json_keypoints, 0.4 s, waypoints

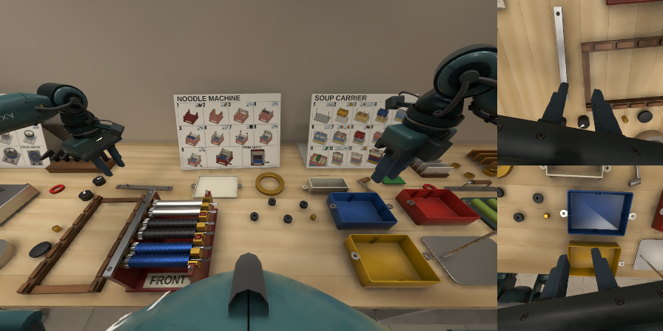R 377 -309 225, 0 1 -100, 26 -96 -1, 32. L 487 414 146, -1 0 -100, -96 29 1, 34. Base. Head 0 42. Camera 113 0 491, 74 0 -67, 0 -100 0
{"right": {"points": [377.6, -310.0, 344.5, 370.2, -284.4, 224.7, 383.8, -334.2, 224.3]}, "left": {"points": [488.5, 414.0, 265.7, 461.4, 421.2, 146.0, 512.6, 405.9, 145.4]}, "base": [0.0, 0.0, 0.000], "head": [-0.001, 0.733]}

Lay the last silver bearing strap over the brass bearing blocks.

{"right": {"points": [377.9, -309.8, 344.1, 370.4, -284.1, 224.3, 384.0, -334.0, 223.9]}, "left": {"points": [524.0, 441.5, 260.0, 496.4, 442.2, 140.2, 549.9, 440.3, 139.9]}, "base": [-0.1, 0.0, 0.000]}
